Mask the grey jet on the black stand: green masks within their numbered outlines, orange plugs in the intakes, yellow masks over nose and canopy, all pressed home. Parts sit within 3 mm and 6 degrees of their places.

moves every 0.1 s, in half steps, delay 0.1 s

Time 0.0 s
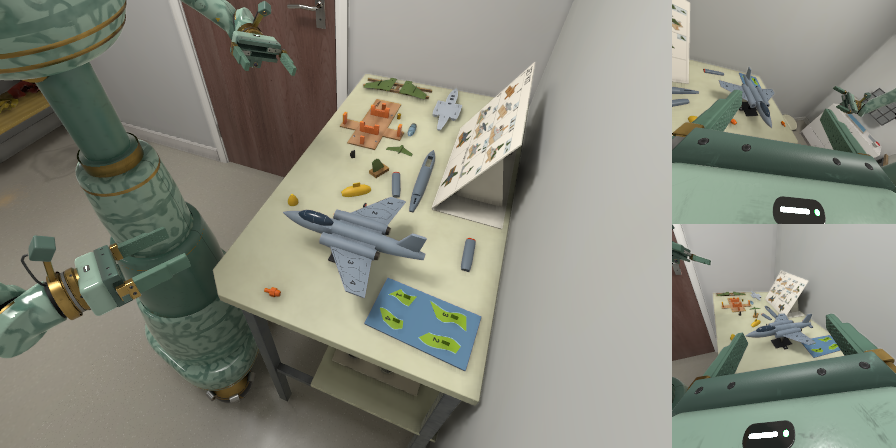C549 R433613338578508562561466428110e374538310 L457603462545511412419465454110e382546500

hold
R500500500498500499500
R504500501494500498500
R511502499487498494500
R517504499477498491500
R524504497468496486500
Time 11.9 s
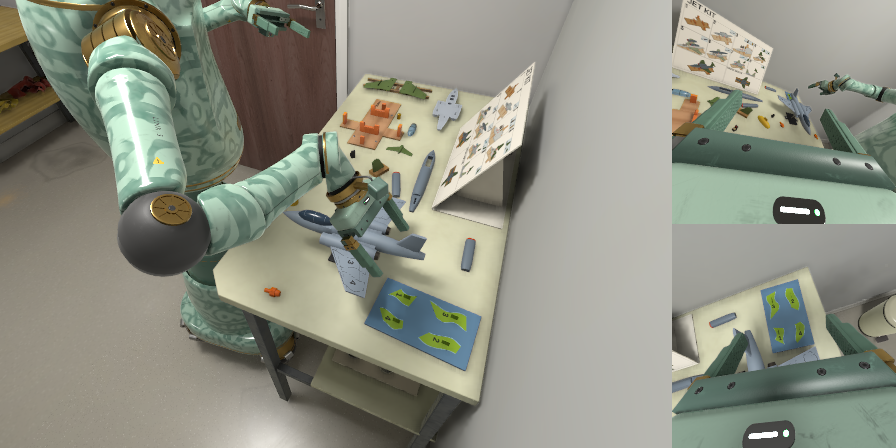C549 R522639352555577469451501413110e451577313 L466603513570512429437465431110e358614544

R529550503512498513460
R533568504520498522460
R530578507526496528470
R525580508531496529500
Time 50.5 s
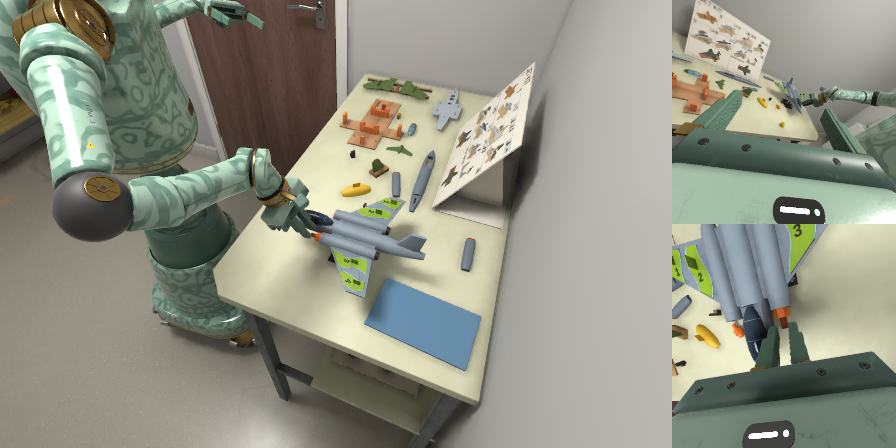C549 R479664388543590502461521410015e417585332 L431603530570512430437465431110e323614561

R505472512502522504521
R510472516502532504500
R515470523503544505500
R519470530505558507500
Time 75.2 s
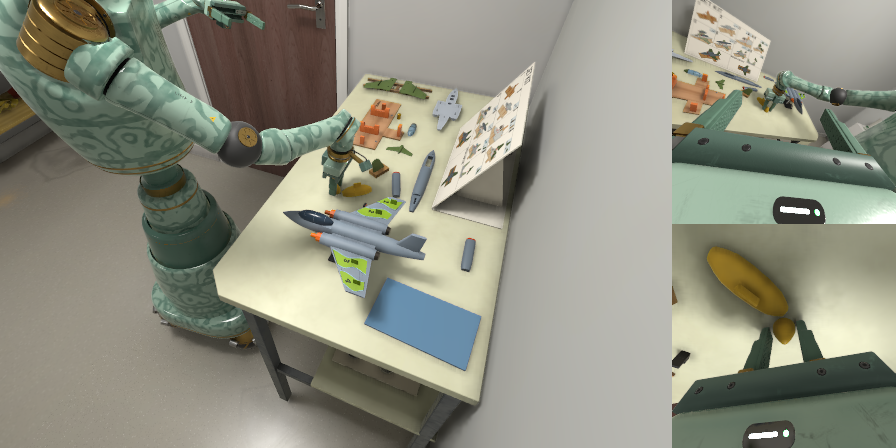C549 R493688449489599504462500407031e447612401 L431603531570512430437465431110e323614561

R500500500500500500496
hold
R500500500500500500496
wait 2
R497478497
R494456495500500497500
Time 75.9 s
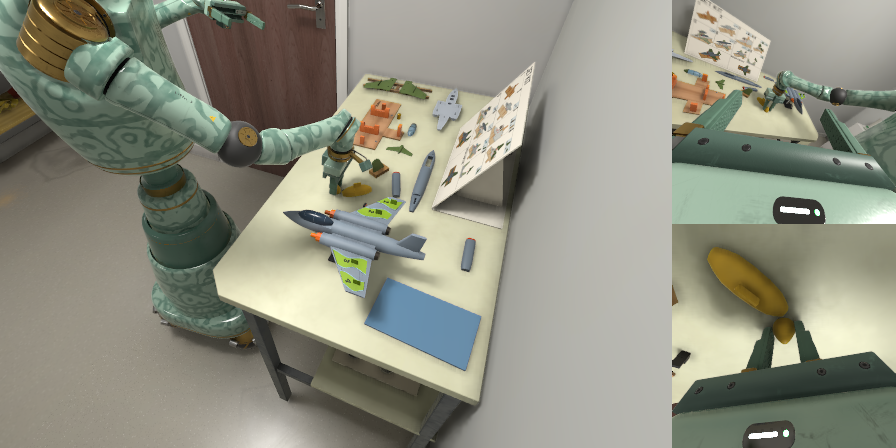C549 R493688449489599504462500407030e447612399 L431603531570512430437465431110e323614561

R485440484493500484500
R472434471485500469500
R460444458481500458500
R452462451477500449500
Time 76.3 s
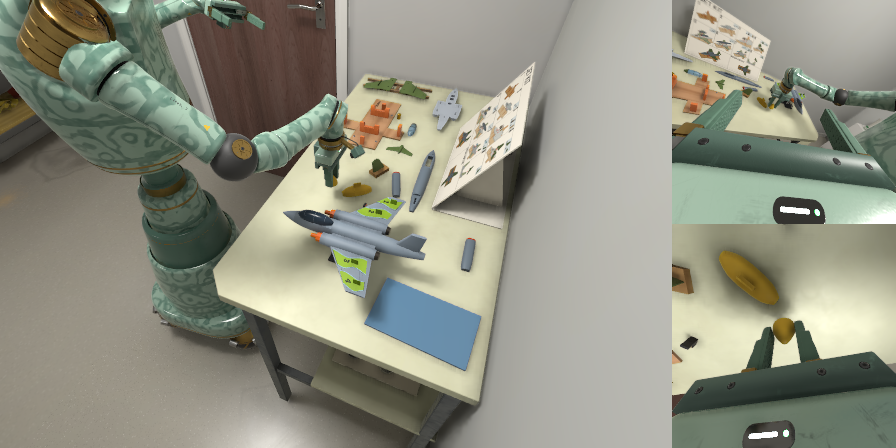C549 R489675444507600497462500407030e444612383 L431603530570512430437465431110e323614561

R452476449476500445500
R452484449475500442500
R453488450475500440500
R453490450474500438500
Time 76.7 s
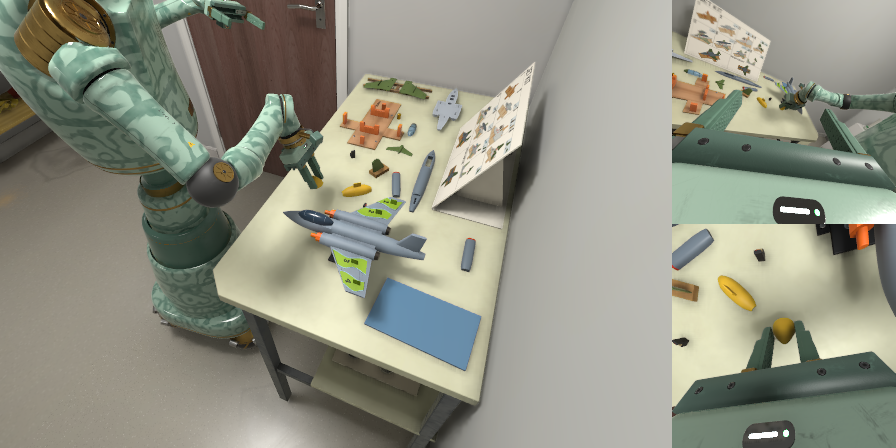C549 R479670433546587481462500407030e435616372 L431603531570512430437465431110e323614561

R452492451474500438500
R451492453474500438500
R445490451475500440500
R442490448475500442500
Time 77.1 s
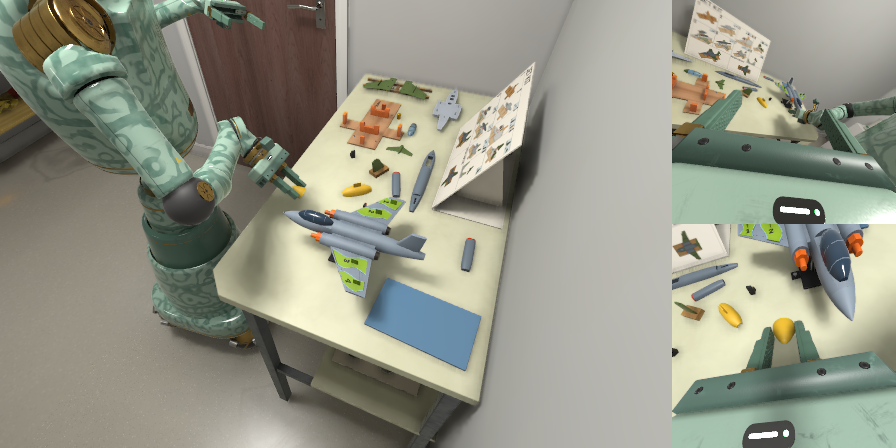C549 R467668421581548467462500407030e422623369 L431603531570512430437465431110e323614561

R439492445477500447500
R439496448481500455500
R464502456486500470500
R494506466492500485500
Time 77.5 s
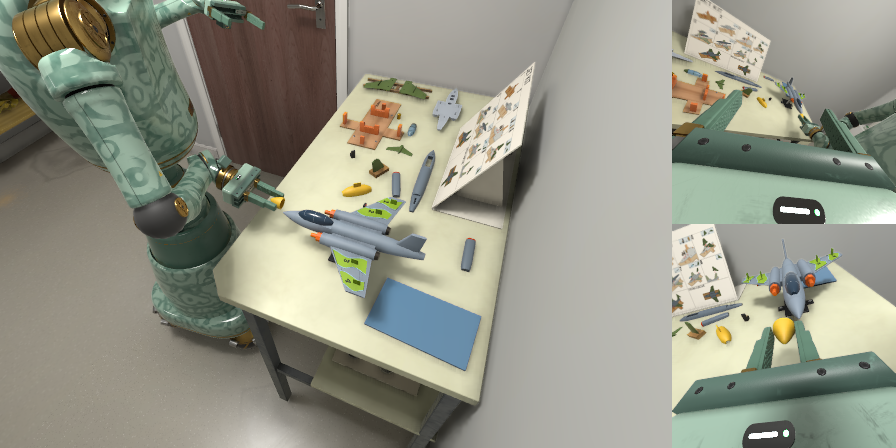C549 R456667411591517463462500407030e410627365 L431603530570512430437465431110e323614561

R507506480497500495500
hold
hold
R499500502
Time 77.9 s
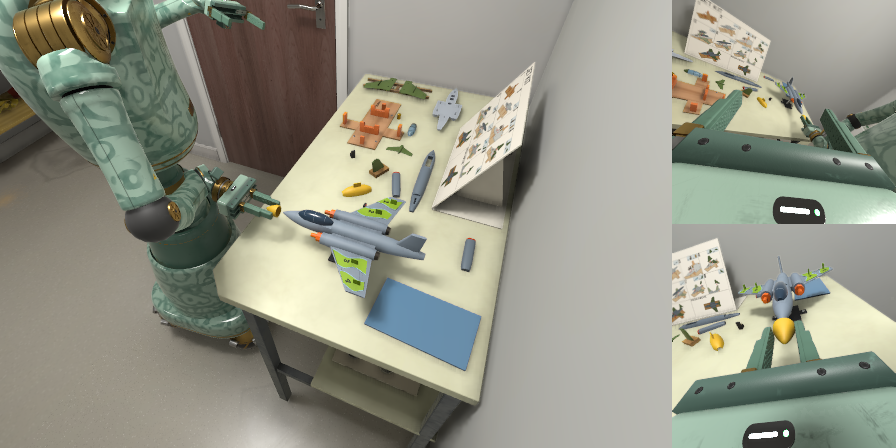C549 R457668408592512463462500407030e410626364 L431603530570512430437465431110e323614561

hold
R510500498502502501500
R518500497500504503500
R522500493
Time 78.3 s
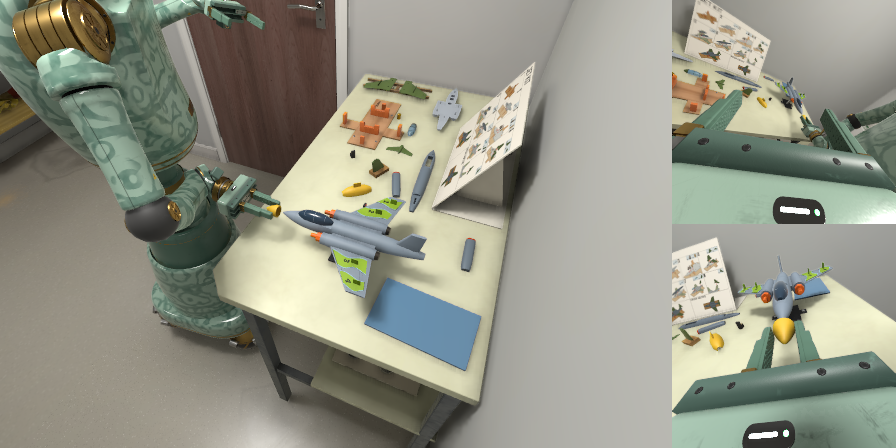C549 R458668408591513461461500408030e411626365 L431603530570512430437465431110e323614561

R523500491
R523498491
R522498490
R522500490
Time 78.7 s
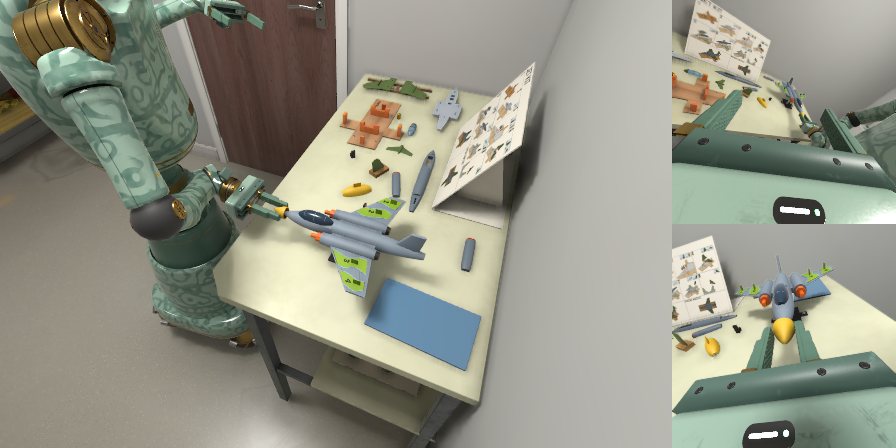C549 R463668406591513461461499408030e414624364 L431603530570512430437465431110e323614561

R518500491
R511500496
R504498498
hold
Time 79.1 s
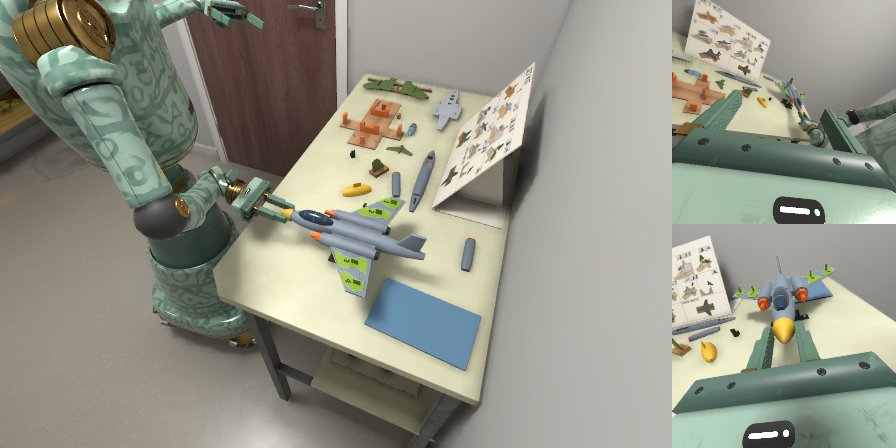C549 R466668404591513461461499408030e416623363 L431603530570512430437465431110e323614561

hold
R503500500500500500490
R505500497
R510500495
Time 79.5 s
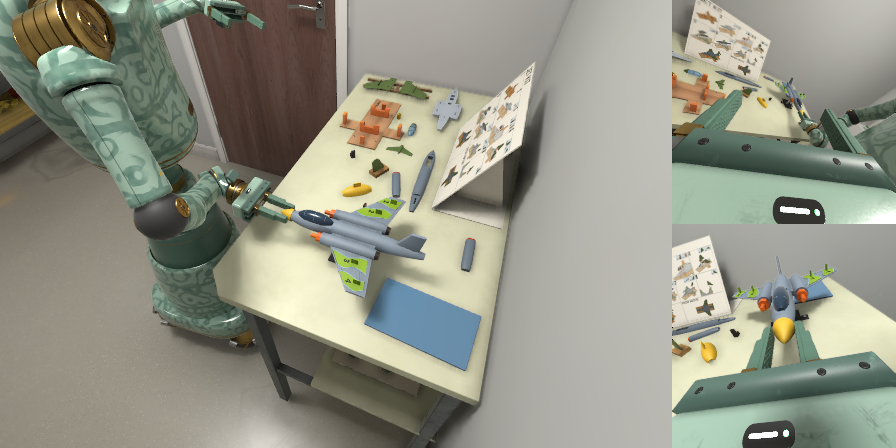C549 R466668404591513461461499408030e416623363 L431603530570512430437465431110e323614561

R515500494
R521500491
R527500489
R527500489
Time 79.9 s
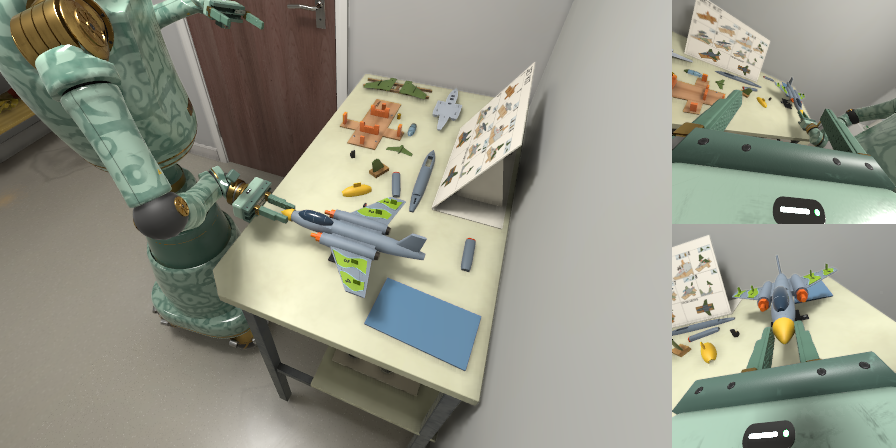C549 R467668404591514461461500408030e416623363 L431603531570512430437465431110e323614561

R525500489500500500500
hold
hold
R511500496
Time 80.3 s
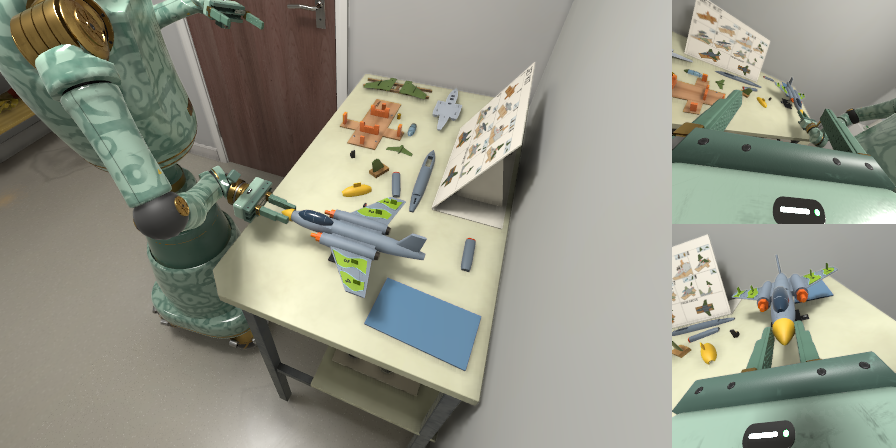C549 R467668404591514461461500408030e416622362 L431603531570512430437465431110e323614561

R503500500
R497500503
R495500503
hold
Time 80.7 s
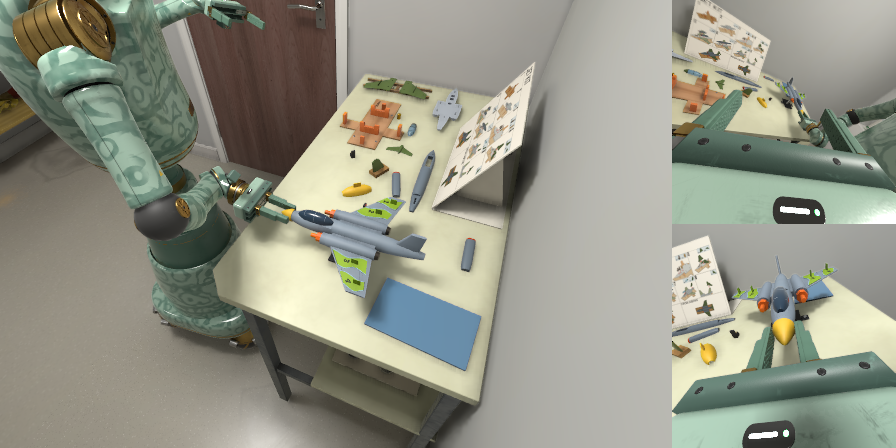C549 R467668404591513461461500408030e416623363 L432603530570512430437465431110e323614561

hold
R499498502500500500500
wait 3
R500500500
hold
hold
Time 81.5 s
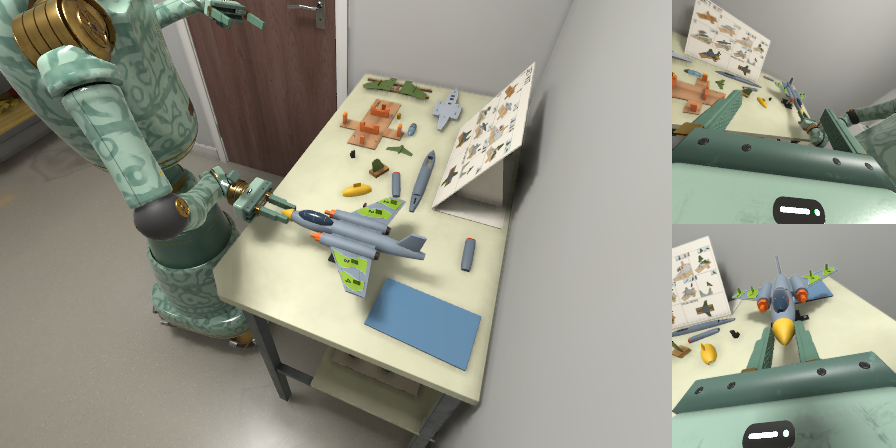C549 R467668404591513461461500408030e416623363 L431603530570512430437465431110e323614561

hold
R500500500500500500512
hold
hold
hold
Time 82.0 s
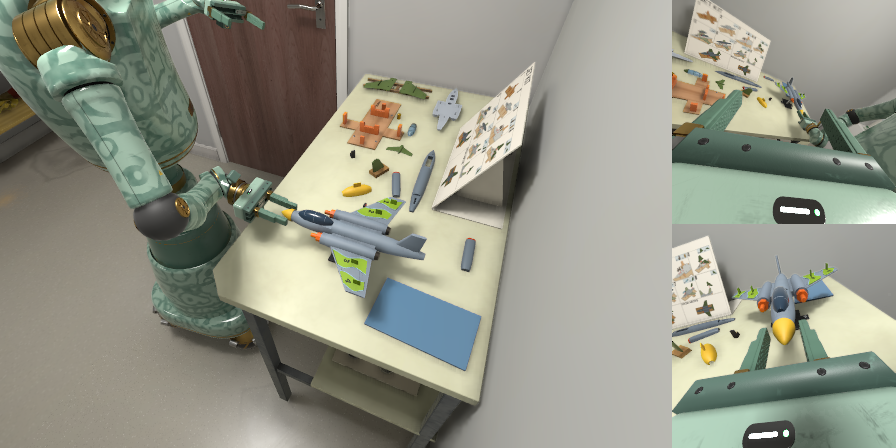C549 R467668404591513461461500408042e416623363 L431603530570512430437465431110e323614561

R493498502
R477494512
R464488524499498502500
R478478539502496507500
R504470548505492512500
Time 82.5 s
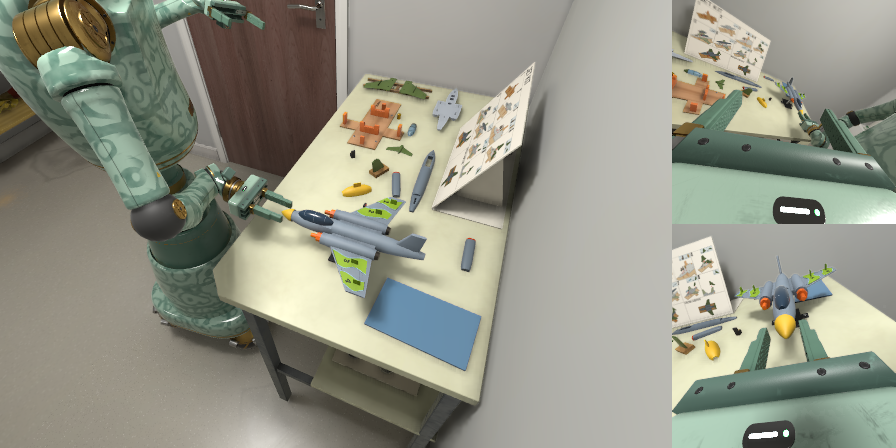C549 R462666408591515462462499408042e413625364 L431603530570512430437465431110e323614561

R532478548507488516500
R552494544509482523500
R565504547508478533500e584452497
R570510554510474540500
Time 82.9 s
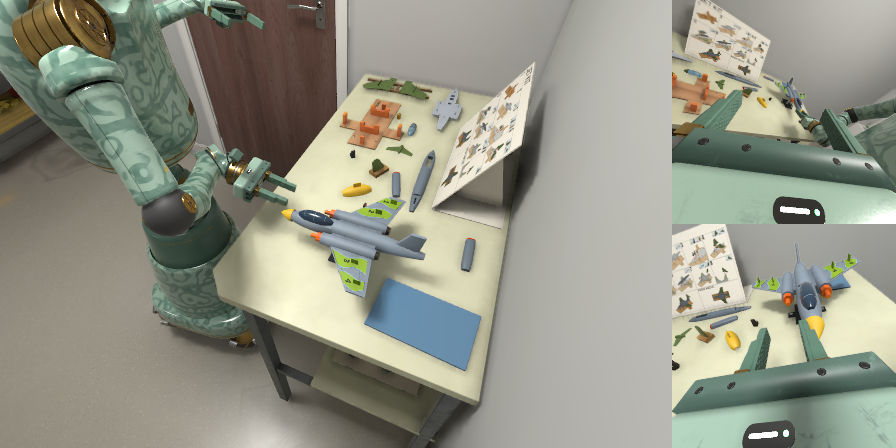C549 R470663418591531473472500404042e426619365 L431603530570512430437465431110e323614561

R568512555509470545500
R567514554508468549500
R565514553504468551500
R564514554503468549500
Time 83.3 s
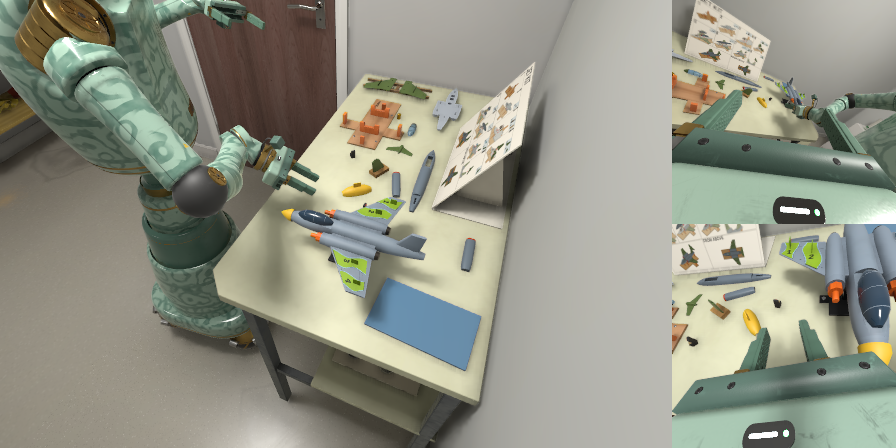C549 R487666431576565497497499400042e442604365 L431603530570512430437465431110e323614561

R566514556500470547500
R567516554498472546500
R566526548497476537500
R561536539497482529500
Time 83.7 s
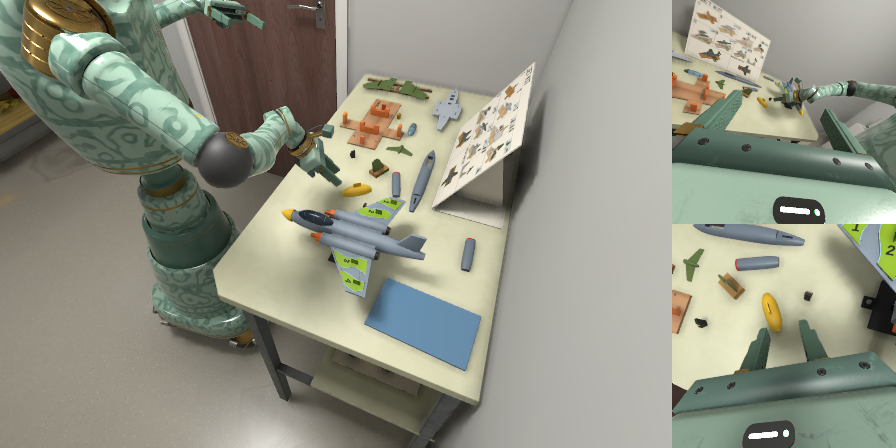C549 R500669442554584508516499401042e453595374 L431603531570512430437465431110e323614561

R543538523499490517500
R525532511500496506500
R510520501
hold
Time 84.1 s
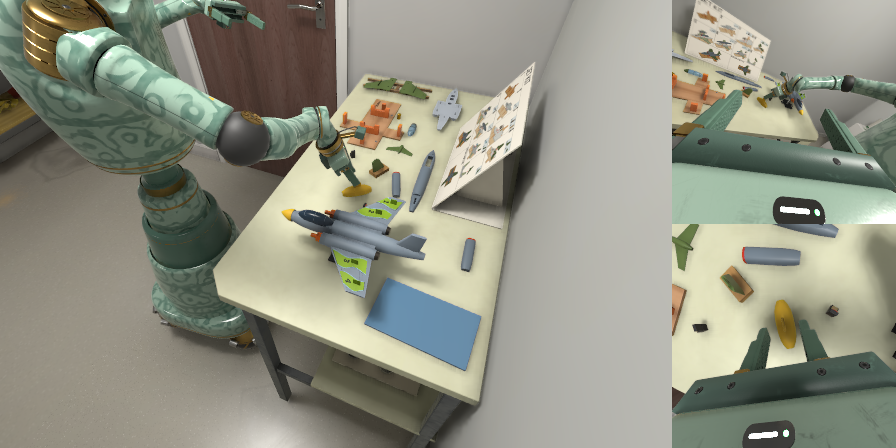C549 R508677447544589510522500403042e456595382 L431603531570512430437465431110e323614561

hold
hold
hold
R503512503500498500481
R506524505
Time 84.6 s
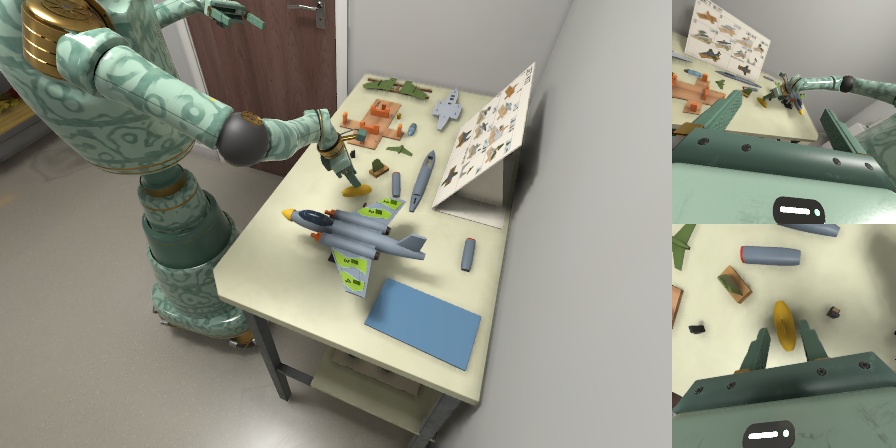C549 R508678447544589511523500403023e455596383 L431603530570512430437465431110e323614561

R508526506
R507522504
R504512501
hold
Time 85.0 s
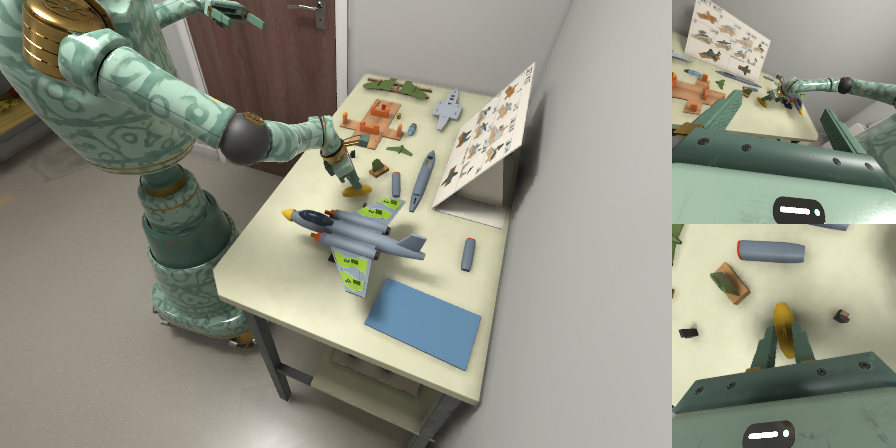C549 R510683448544589511523500403023e455598386 L431603531570512430437465431110e323614561

hold
R499500502500500500478
hold
hold
hold
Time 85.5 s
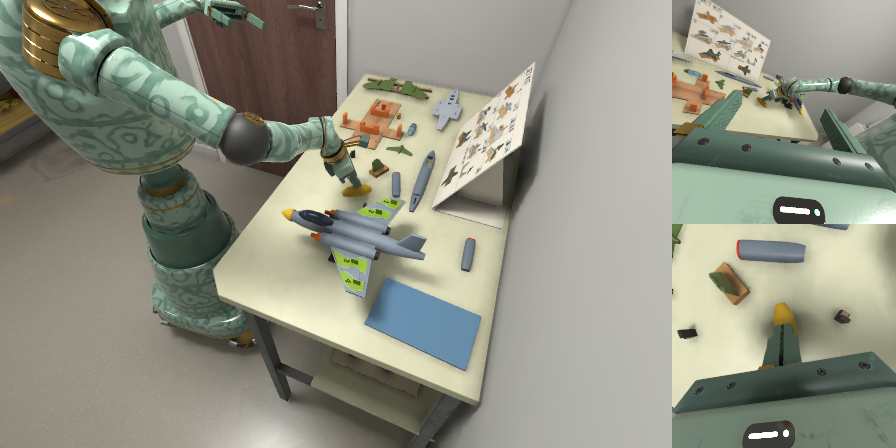C549 R510683448544589511523500403002e455598386 L431603530570512430437465431110e323614561

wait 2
R498478496
R493456486
R480438462500510500500
R468428439500520500500
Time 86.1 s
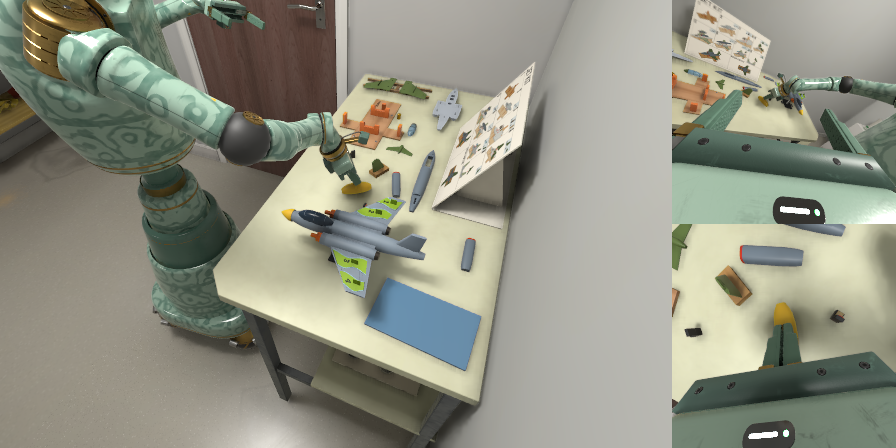C549 R509677445544589510522500403002e455594379 L431603531570512430437465431110e323614561

R459428421499530502500e489456420
R454434412499536502500
R453440407499540502500
R453442407499542502500
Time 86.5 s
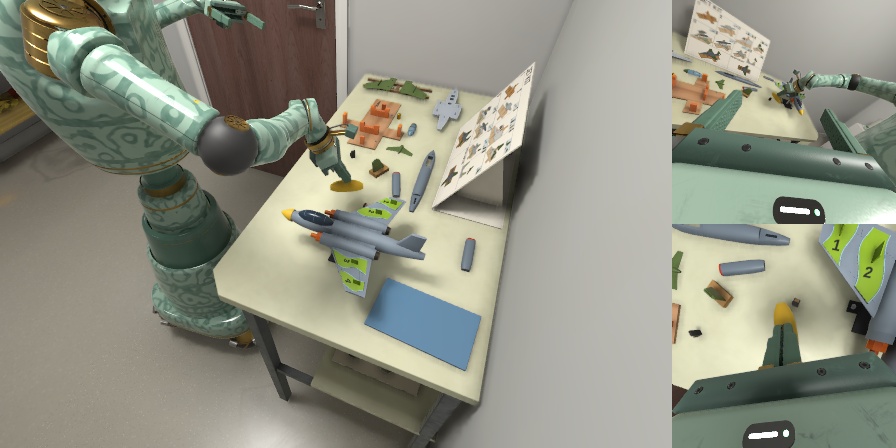C549 R500662428546589500499500400002e451586362 L431603531570512430437465431110e323614561

R451444406499540502500
R451446406500538500500
R451450409500534500500
R455458417499528502500
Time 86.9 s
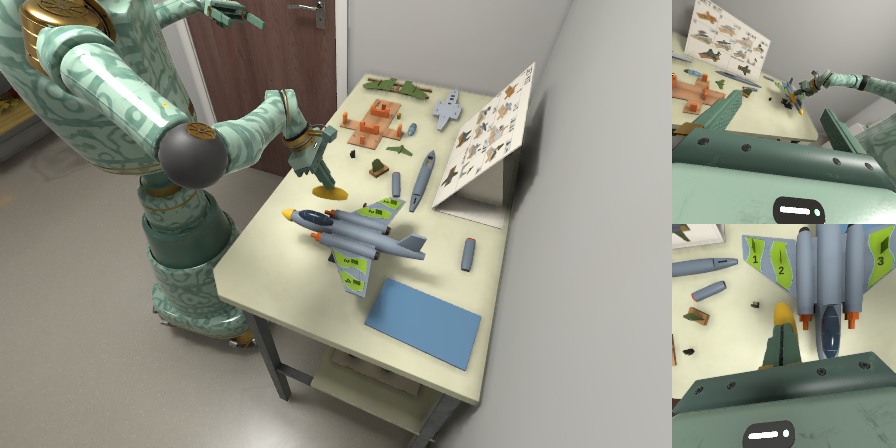C549 R490650408544589488471501404002e442578347 L431603530570512430437465431110e323614561

R470486440499518502500
R484512466
R493516486
hold
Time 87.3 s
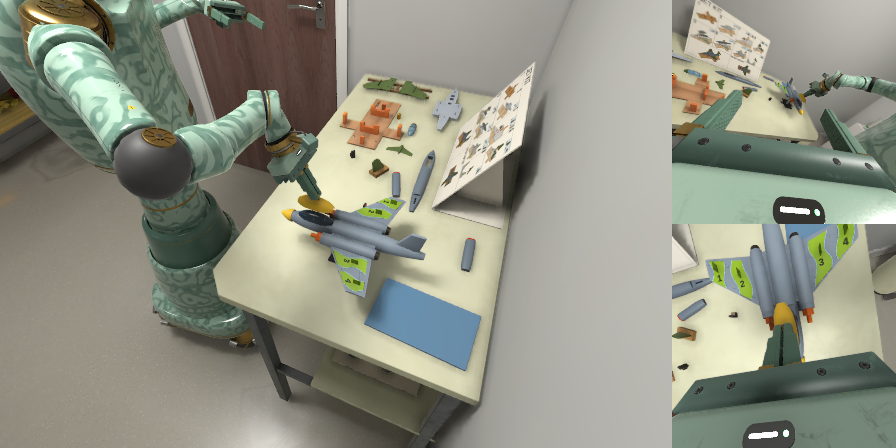C549 R484648397542589483461500408002e437576341 L431603530570512430437465431110e323614561

R498500499
hold
R500502500
R500510500
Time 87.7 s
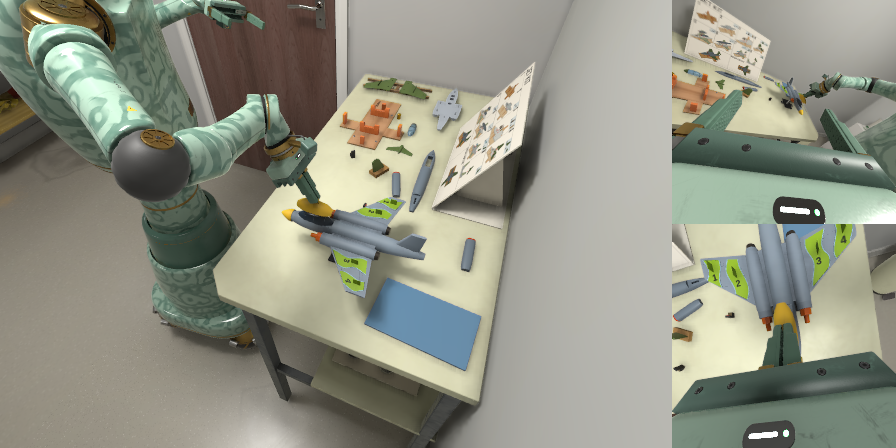C549 R484648397542589483461500408002e437576341 L431603530570512430437465431110e323614561

R498518499498500499500
R497524497
R498524499
R500522500
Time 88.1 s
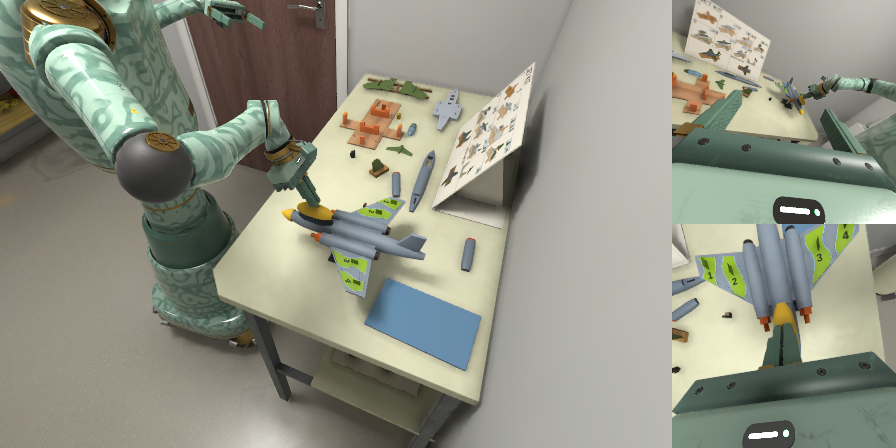C549 R483653397542589482461500408002e437579342 L431603530570512430437465431110e323614561

R500520500
R499518502
R500516500
R498514499
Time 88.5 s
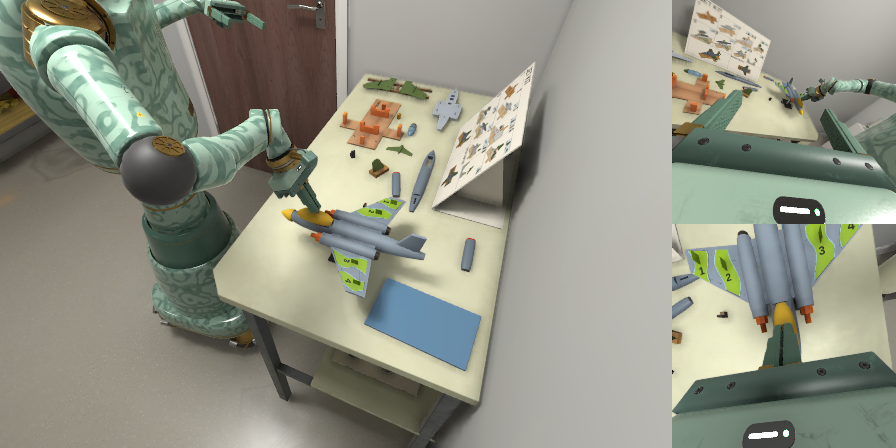C549 R484657397542589482461500408002e438580343 L431603530570512430437465431110e323614561

R498518499
R498524499
R498528499500500503500
R498530499
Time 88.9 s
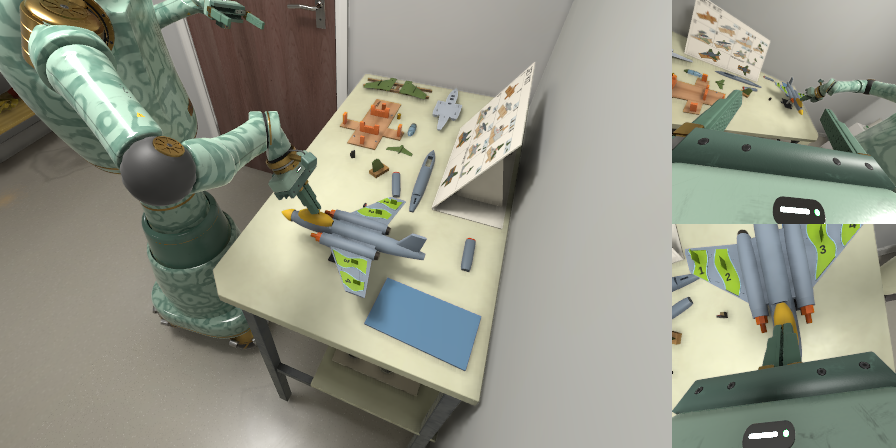C549 R484657397544588482461500408002e438581343 L431603531570512430437465431110e323614561

hold
hold
R498516499
R498504499
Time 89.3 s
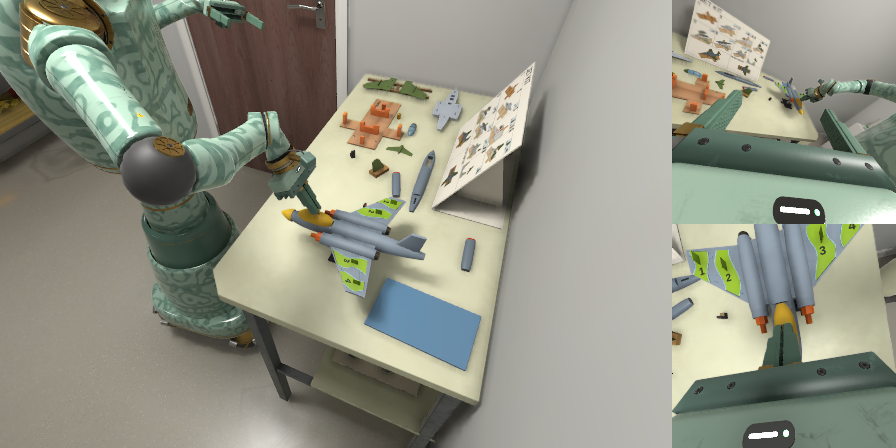C549 R484657397544588481461500408002e438581343 L431603531570512430437465431110e323614561

R498500499
R498496499
hold
hold
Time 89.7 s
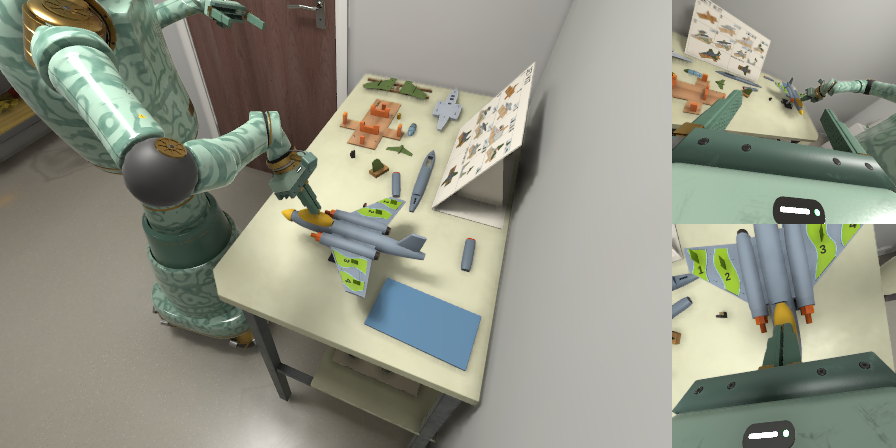C549 R484657397543589482461500408002e438581343 L431603531570512430437465431110e323614561

R500500500500500500500
hold
hold
hold
R498500499500500500518
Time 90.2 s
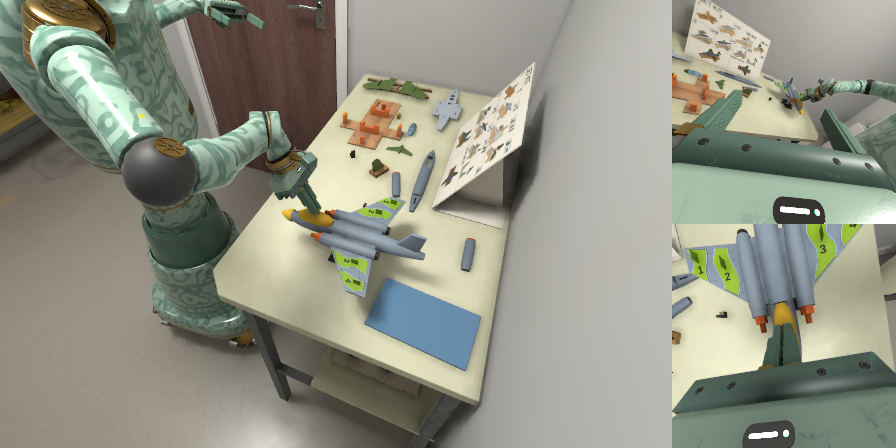C549 R484657397543589482461500408002e438581343 L431603530570512430437465431110e323614561

hold
R500498500
R499480502
R497458500500500503530
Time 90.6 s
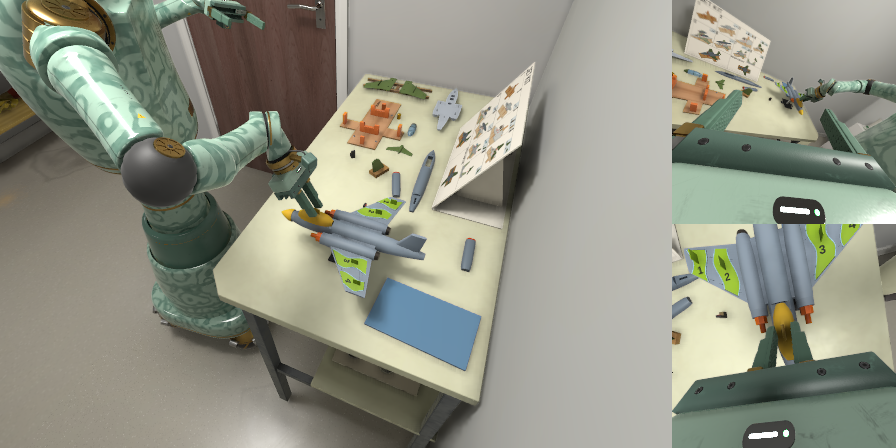C549 R483654397542589482461500408034e437580343 L431603530570512430437465431110e323614561

R503432497498500496500
R511414496495500488500
R511424496495500488500
R508444496
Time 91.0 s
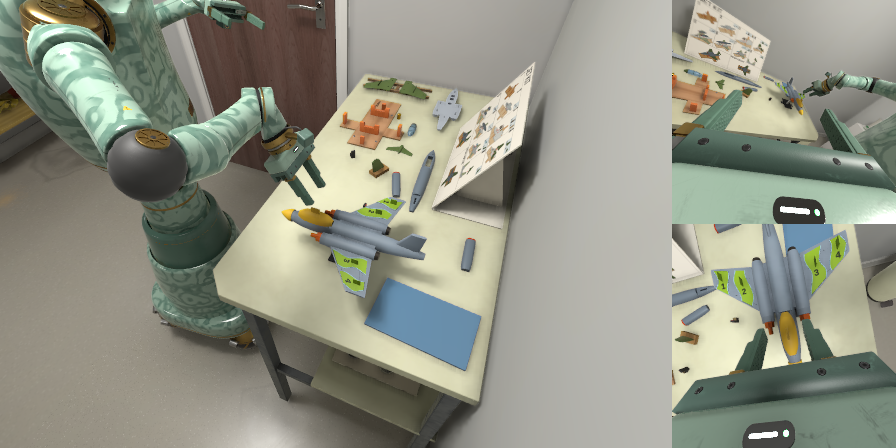C549 R485640396548585480462500408050e436574340 L431603530570512430437465431110e323614561

R504470495497502497500
hold
R500500500500500500500
hold
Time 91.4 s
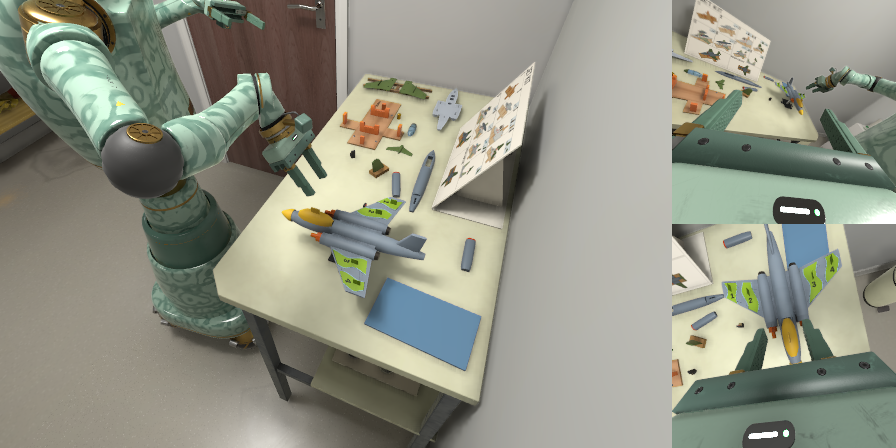C549 R486636396549585479461499408050e436573340 L431603530570512430437465431110e323614561

hold
hold
hold
hold
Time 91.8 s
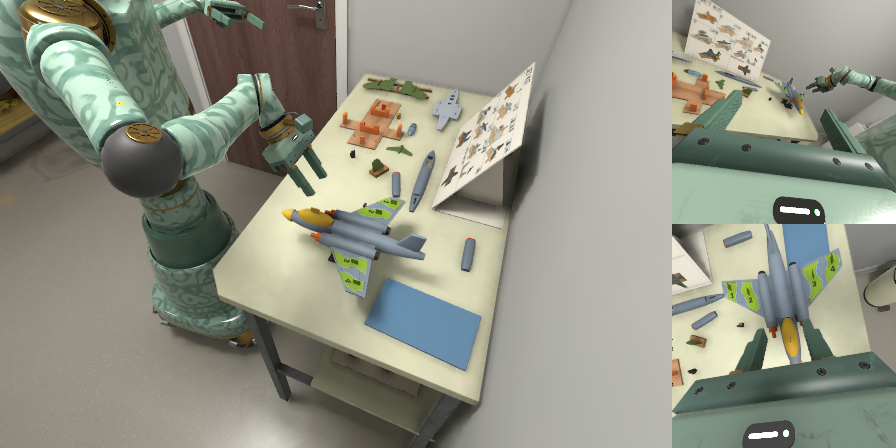C549 R486636396549585479461500408050e436573340 L431603530570512430437465431110e323614561

hold
hold
hold
hold
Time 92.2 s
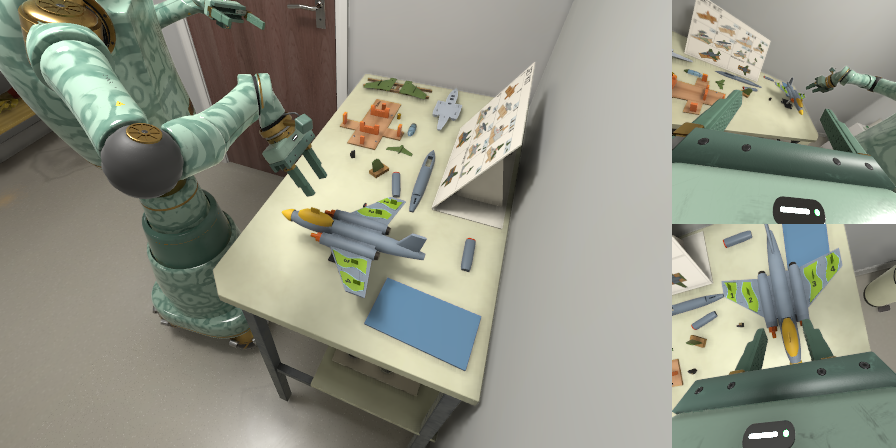C549 R486636396549585479461500408050e436573340 L431603530570512430437465431110e323614561

done
